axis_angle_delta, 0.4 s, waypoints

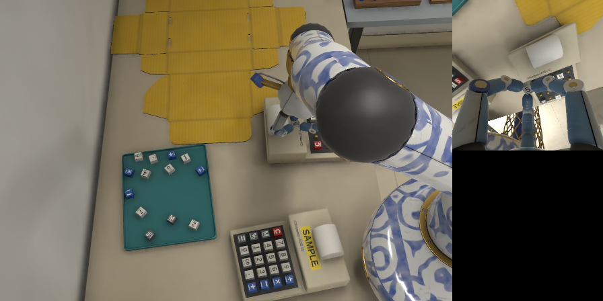R 322 -261 122, 2 0 -100, -82 -57 -1, 17, tips 0 -17 132, 13 7 132, -15 8 132. Base. Camera 453 251 974, 2 -48 -88, -100 4 -4

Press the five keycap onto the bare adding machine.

position: -7.5 -4.3 -4.5; rotation: -0.02 0.17 -0.99 3.7; gripper: 0.2; thumb: 0.0 0.3 -0.2; index: -0.4 -0.2 -0.2; middle: 0.5 -0.4 -0.4
base: 0.0 0.0 0.0
